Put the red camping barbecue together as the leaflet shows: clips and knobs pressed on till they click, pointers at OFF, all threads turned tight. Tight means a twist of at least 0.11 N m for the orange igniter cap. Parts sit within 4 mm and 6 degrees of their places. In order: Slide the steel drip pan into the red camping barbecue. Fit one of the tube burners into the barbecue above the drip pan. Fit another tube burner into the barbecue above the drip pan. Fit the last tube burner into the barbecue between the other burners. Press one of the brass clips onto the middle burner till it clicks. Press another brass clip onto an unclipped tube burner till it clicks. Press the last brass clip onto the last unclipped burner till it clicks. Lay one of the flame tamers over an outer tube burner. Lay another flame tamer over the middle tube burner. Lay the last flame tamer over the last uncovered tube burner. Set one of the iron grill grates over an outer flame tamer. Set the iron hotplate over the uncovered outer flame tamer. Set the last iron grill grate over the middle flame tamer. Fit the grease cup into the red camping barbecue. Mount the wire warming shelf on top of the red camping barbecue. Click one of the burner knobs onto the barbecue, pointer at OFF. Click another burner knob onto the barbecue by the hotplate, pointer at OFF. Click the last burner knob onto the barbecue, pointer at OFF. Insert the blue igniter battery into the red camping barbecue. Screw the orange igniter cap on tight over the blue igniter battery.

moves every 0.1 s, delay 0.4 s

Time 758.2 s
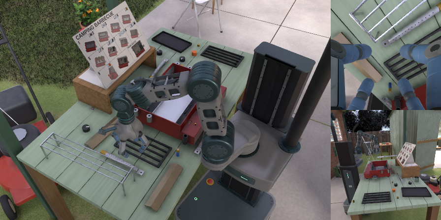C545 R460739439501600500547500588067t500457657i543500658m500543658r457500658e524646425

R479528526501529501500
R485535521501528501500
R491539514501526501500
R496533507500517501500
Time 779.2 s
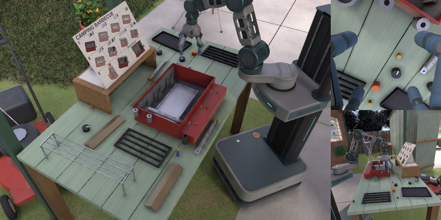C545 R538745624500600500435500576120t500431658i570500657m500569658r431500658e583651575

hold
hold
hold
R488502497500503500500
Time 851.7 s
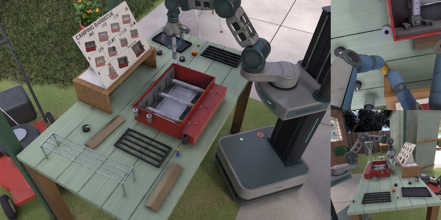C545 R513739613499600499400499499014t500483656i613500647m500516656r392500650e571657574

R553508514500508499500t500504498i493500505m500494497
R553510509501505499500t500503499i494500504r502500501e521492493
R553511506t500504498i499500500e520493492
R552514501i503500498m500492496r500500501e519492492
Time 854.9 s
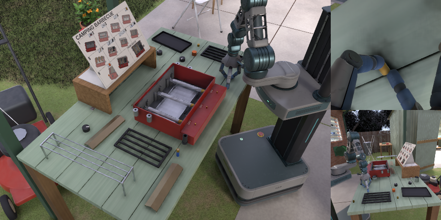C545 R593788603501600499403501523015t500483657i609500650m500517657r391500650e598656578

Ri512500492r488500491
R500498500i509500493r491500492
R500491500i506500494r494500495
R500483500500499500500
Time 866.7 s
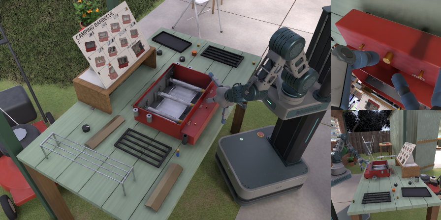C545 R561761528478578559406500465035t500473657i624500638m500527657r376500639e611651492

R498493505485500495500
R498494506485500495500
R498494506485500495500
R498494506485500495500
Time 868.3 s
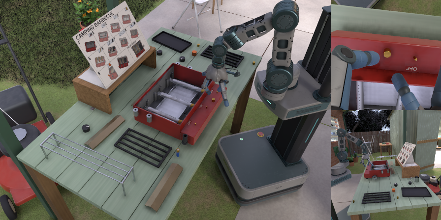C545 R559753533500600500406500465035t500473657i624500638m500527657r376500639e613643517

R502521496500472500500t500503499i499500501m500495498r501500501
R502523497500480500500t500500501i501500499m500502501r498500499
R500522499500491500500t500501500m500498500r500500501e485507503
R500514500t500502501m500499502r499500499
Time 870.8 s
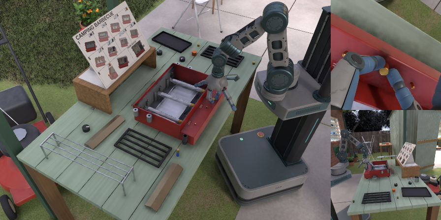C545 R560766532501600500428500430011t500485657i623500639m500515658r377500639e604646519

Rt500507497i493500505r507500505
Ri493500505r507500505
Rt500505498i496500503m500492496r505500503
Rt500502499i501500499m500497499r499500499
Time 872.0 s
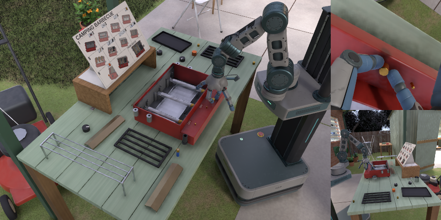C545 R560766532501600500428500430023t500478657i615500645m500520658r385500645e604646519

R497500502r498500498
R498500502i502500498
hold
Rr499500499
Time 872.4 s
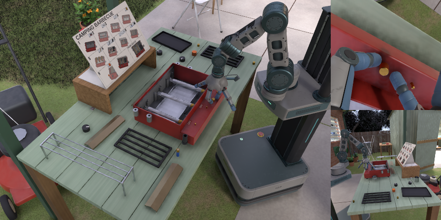C545 R560766532501600500428500430027t500477657i622500640m500523658r378500640e604646519

Rt500505500m500495500
hold
Rt500505500m500495500
Rt500505500m500495500
Rt500505500m500495500
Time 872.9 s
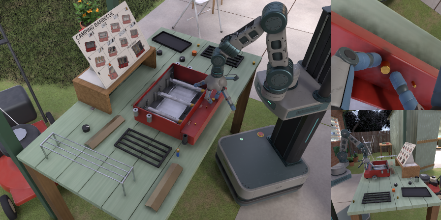C545 R559766532501600500428500430026t500477657i624500638m500523658r376500639e603646519

Rt500505500m500495500
Rt500501499m500497498
Rt500504497i498500502m500492495r502500502
Rt500506496i494500505m500488493r506500505
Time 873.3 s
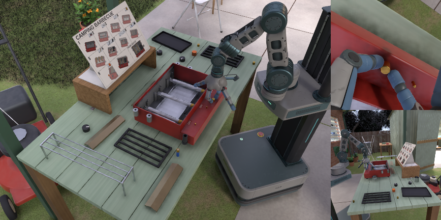C545 R559766532501600500428500430014t500483658i624500638m500517658r376500638e603646519

Ri493500506m500489494r507500506
Rt500507497i493500506m500490495r507500506
Ri493500505r507500505
Ri493500505r507500505
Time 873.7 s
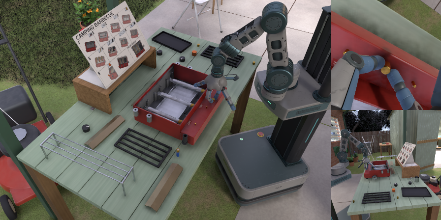C545 R559766532501600500428500430012t500485657i623500639m500515657r377500639e603646519

Ri493500505r507500505
Ri493500505r507500505
Rt500503499i498500501m500495498r502500501
Rt500499500i503500498m500499500r497500498
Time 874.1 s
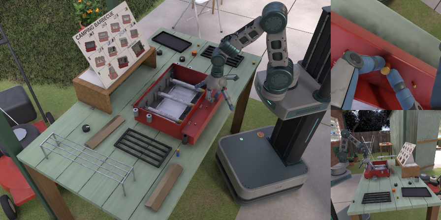C545 R559766532501600500428500430011t500485657i613500647m500515657r387500647e603646519

Rt500498500m500502500
Rt500496500i504500497m500504500r496500497
Rt500496500m500504500
hold
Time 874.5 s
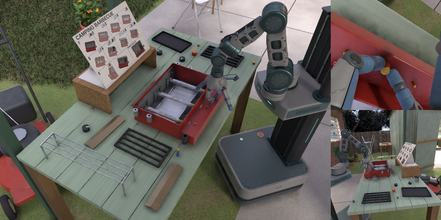C545 R559766532501600500428500430012t500485657i609500650m500515657r391500650e603646519

Ri506500496m500503500r494500496
Rt500499500i508500494r492500494
Ri508500493r492500493
R500499499i506500495r494500495
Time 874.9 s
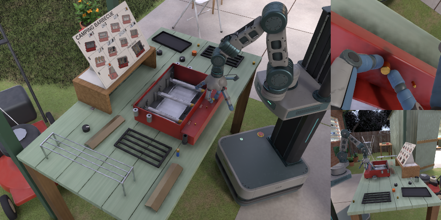C545 R559766532501600500428500430019t500480658i613500647m500519657r387500647e603646519

R501499498t500505500i504500496m500495500r496500496
hold
Rt500505500
Rt500505500i501500499m500495500
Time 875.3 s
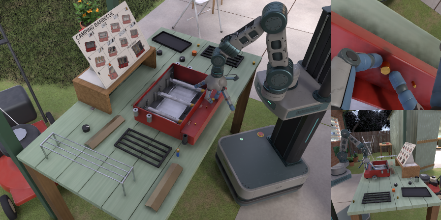C545 R559766532501600500428500430023t500479658i621500641m500521657r379500641e604646519

Rt500505500m500495500
Rt500501499m500498499
Rt500504497i499500501m500494496r501500501
Rt500505497i494500505m500491495r505500505
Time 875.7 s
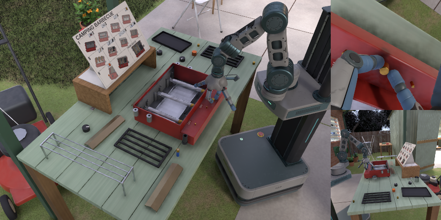C545 R559766532501600500428500430014t500484658i623500639m500517657r377500639e604646519

Rt500506497i493500506r507500506
Ri493500506r507500506
Ri493500505r507500506
Ri493500505m500491496r507500505
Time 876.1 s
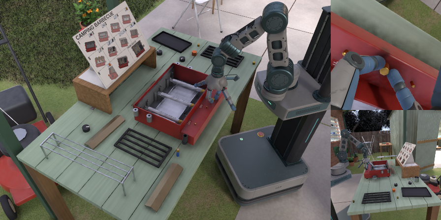C545 R559766532501600500428500430011t500485657i623500639m500516657r377500639e604646519

Ri493500505
R500496500i493500505r504500503
R500489500i493500505r505500503
R500484500r505500503
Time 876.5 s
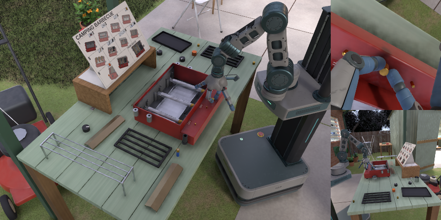C545 R559766532501600500428500430010t500486657i615500646m500515657r385500646e604646519

R500482500i498500501r503500502
R500482500i501500499r504500502
R500483500
R500487500i499500501
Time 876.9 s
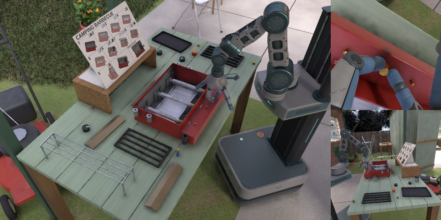C545 R559762532500600500428500430010t500486657i606500652m500515657r392500651e607645518

Ri497500502r503500502
Rr504500502
Ri501500499
hold
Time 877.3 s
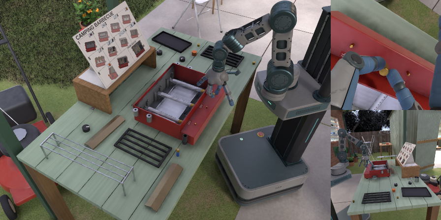C545 R560755532500600500428500430010t500486657i607500651m500515657r396500653e612644516

R494496503500499500500i501500499r502500501
R485490508500498500500i498500501
R473486513500497500500
R461484517500496500500i496500502
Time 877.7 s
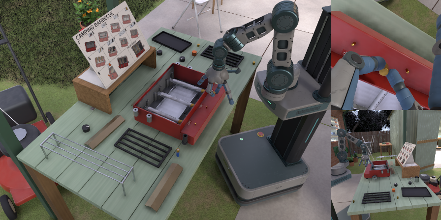C545 R560755532501600500428500430010t500486657i605500653m500515657r399500655e612644516

R454486519500496500500
R450489520500495500500
R449492519500494501500i497500501m500490495r501500500
R448496518500494501500i497500501
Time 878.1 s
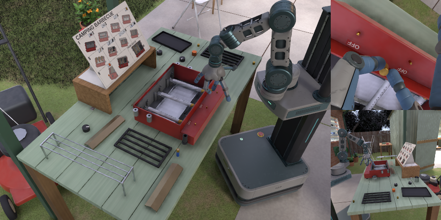C545 R551750535501600500431500428010t500486657i604500653m500515657r401500655e606644519

R448500518500494501500i496500501r501500500
R448503518500494501500
R448506517500494501500
R448509517500494501500
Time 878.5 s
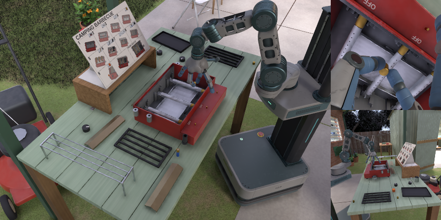C545 R530746543501600500437501423010t500486657i600500654m500515657r401500655e589649527

R450513516500495501500
R453515515500496502500
R465521511500496502500
R481528506e481522507
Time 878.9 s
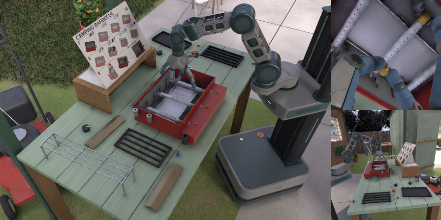C545 R507748550501600500444501417010t500486657i597500655m500515657r402500655e570658535

R493531502e490517501
R499527500
R500518500
R500508500t500504498i501500500m500492496
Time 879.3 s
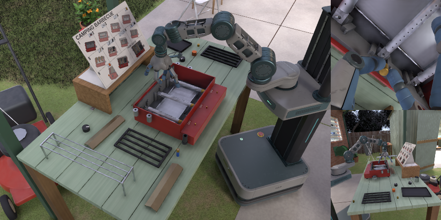C545 R490755555501600500449501414010t500486657i597500655m500515657r402500655e557670541

Rt500502499i505500498m500495497r496500498
Ri508500496m500495498r492500496
Ri510500495r490500495
R501503500i509500496r491500495
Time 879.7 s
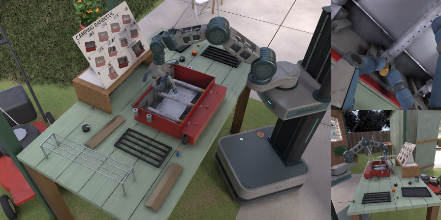C545 R489765556500600500449500414010t500486657i597500655m500515657r402500655e555673541

R500509500499500499500
R500511499i504500498r496500498
R500509500i504500497r497500498
R500505499i506500495
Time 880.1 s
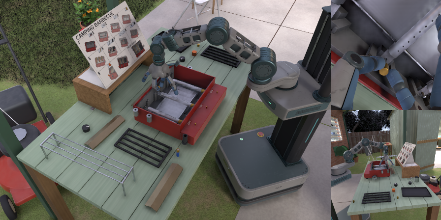C545 R489765555500600500449500414011t500485657i605500652m500515657r394500652e555673541

R500502500
hold
hold
hold
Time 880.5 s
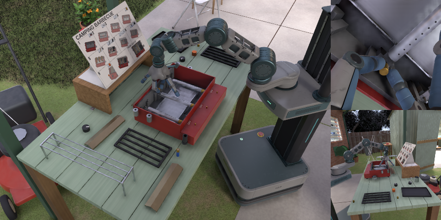C545 R489769555501600499449500414011t500485657i612500648m500515657r389500649e554675542

Rt500501500m500497499
Rt500499500i499500500m500499500
Rt500498500m500502500
Rt500496500m500504500
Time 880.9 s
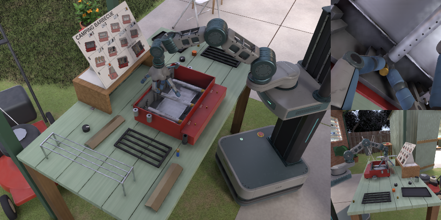C545 R489770555501600499449500414011t500485657i616500645m500515657r389500648e553675542

Rt500495500i502500499m500506500r496500498
Ri506500496m500505500r492500494
Ri506500495r491500493
Rt500499500i506500495r492500493
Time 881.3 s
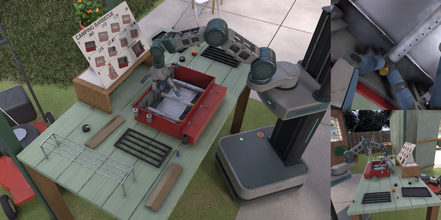C545 R489770555501600499449500414013t500484658i615500646m500516658r389500648e554675542

Ri504500496
Ri503500497r496500496
hold
hold
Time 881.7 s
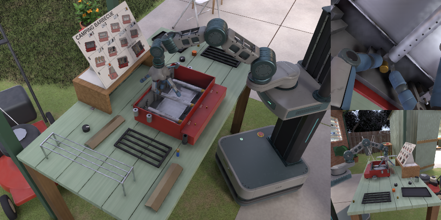C545 R489770555501600499449500414023t500479658i620500642m500521658r381500643e554675542

R498495501i501500499
R496490502t500505500m500495500
R496490502
R499493501t500505500m500495500
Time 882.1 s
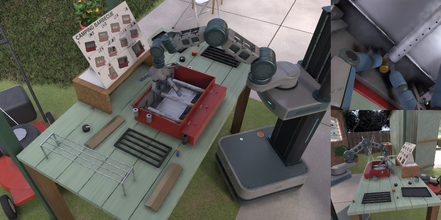C545 R489770555501600499449500414024t500479658i623500639m500521658r376500638e553675542

R500497500t500506497i499500501m500490496r501500501
Rt500501499i500500499m500498499r500500499
Rt500504500m500496500r500500499
R500500500t500502502i501500499r499500499
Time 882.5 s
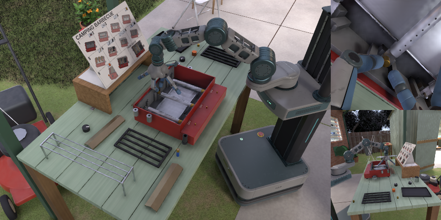C545 R488766556501600500449500414015t500483658i624500638m500517658r376500638e554675542

Rt500503501m500498501
Rt500505500m500496500
Rt500505500m500496500
Rt500505500m500496500
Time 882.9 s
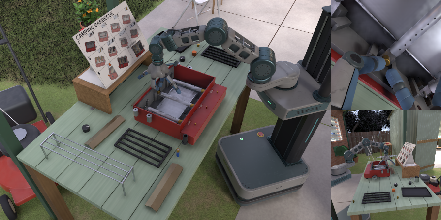C545 R488766556501600499449500414006t500487657i624500638m500513657r376500638e554675542

R500501500m500496500
R500508500t500507496i498500502m500489494r503500502
R500516500t500511493i493500506m500484490r507500506
R500520500t500505497m500493496
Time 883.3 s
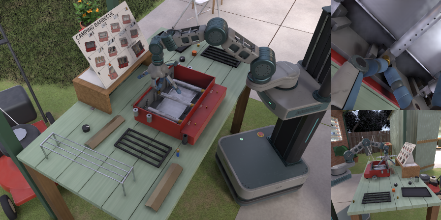C545 R488766556501600499449500414000t500492658i624500638m500509657r375500638e554675542

R501519500t500504499i493500506m500495498r507500505
R500519499t500506497i493500505m500492496r506500505
R500518499i496500503
R500511499i499500501r501500501
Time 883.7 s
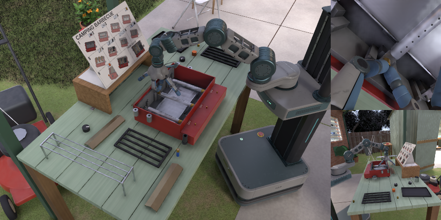C545 R488769556500600500449500414000t500493657i620500642m500508657r380500642e553676542

R500504499t500506498i502500499r499500499
R500503499
Ri503500498r498500498
R500503499i504500497m500491496
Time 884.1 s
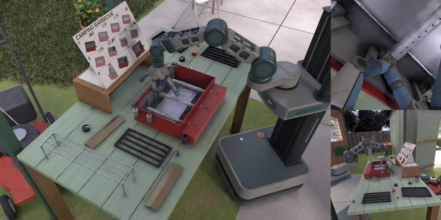C545 R488769556500600500449500414000t500493657i615500646m500508657r386500646e553676542

hold
R500501499
R500491499r499500500
R500478500
R500465501t500506497m500490495
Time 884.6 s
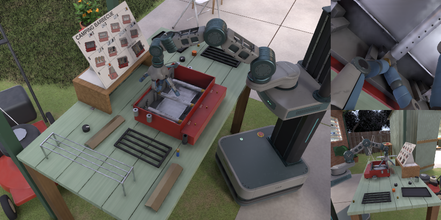C545 R488769556500600500449500414000t500494658i618500643m500509657r384500644e553676542

R502461503500502500500r501500500
R507468513500506500500t500500498i501500499m500496497r499500499
R513479526500510500500t500490499i503500497m500508499r496500496
R518487539500514500500t500482500i504500496m500515500r493500494
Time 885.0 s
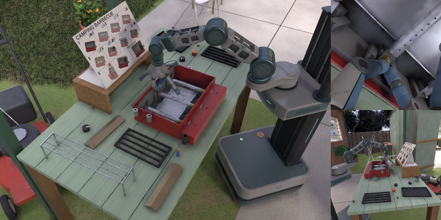C545 R488763556501600500449500414000t500494658i620500642m500508658r382500644e555672542

R521492546500516499500m500516501e511494518
R523495549500516499500e510497520
R523498549500517500500
R523499549500518500500m500502500
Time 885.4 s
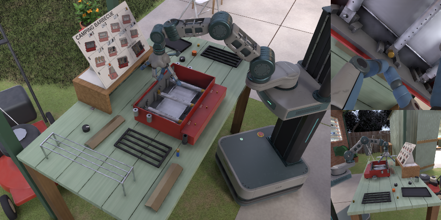C545 R492751563500600500440500420002t500489657i621500641m500510657r381500642e560666546

R523500549500518500500
R522501548500518500500
R522503547500518499500
R522504547501518499500
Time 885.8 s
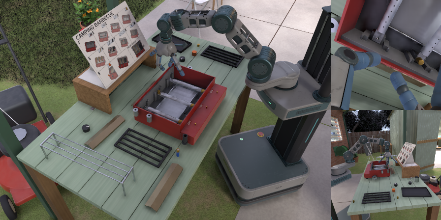C545 R501749584500600499422500437030t500476658i624500639m500524658r376500638e564665556

R521504546501518500500
R522504545500518500500
R522505545500518500500
R522506545500519500500
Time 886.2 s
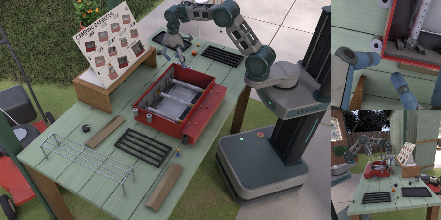C545 R511750607501600499407500463030t500475658i624500639m500524658r376500638e567665566

R522506545501519500500
R522508545501518500500
R522509545500518500500
R523510544500518500500e507516529
